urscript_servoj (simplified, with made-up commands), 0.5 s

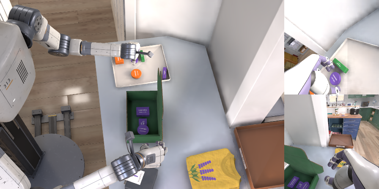R joints 52 26 -47 83 69 -57 32, 636 -17 1140, -19 59 -79, 95 31 0, 26, tips 15 26 124, 23 67 125, 6 67 125, -10 40 67, -22 39 60. L joints 0 22 10 91 -15 -93 86, 406 518 893, 0 0 -100, 13 -99 0, 50, tips 15 -14 124, 24 -79 125, 6 -79 125, -10 -40 66, -22 -39 59. Torso joints 894. Base. Camera 717 -521 2443, -12 47 -87, 96 28 2
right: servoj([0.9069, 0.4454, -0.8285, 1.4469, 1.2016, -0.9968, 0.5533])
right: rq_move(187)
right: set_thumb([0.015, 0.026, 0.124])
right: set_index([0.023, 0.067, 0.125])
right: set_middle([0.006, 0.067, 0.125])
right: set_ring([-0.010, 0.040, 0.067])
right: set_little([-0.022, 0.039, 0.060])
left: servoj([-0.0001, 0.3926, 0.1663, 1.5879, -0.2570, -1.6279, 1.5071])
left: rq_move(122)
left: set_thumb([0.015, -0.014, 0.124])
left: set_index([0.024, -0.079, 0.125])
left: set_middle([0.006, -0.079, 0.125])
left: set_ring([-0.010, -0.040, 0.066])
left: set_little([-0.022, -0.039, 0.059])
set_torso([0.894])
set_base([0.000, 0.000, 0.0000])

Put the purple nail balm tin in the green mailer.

right: servoj([0.9074, 0.4443, -0.8288, 1.4452, 1.2017, -0.9968, 0.5528])
right: rq_move(188)
right: set_index([0.023, 0.067, 0.126])
right: set_ring([-0.010, 0.040, 0.066])
right: set_little([-0.021, 0.039, 0.060])
left: servoj([0.0014, 0.3825, 0.1605, 1.5433, -0.2675, -1.5838, 1.5253])
left: rq_move(169)
left: set_thumb([0.015, -0.022, 0.124])
left: set_index([0.024, -0.069, 0.125])
left: set_middle([0.006, -0.069, 0.125])
left: set_ring([-0.010, -0.041, 0.066])
left: set_little([-0.021, -0.039, 0.059])
set_base([0.000, 0.000, 0.0002])
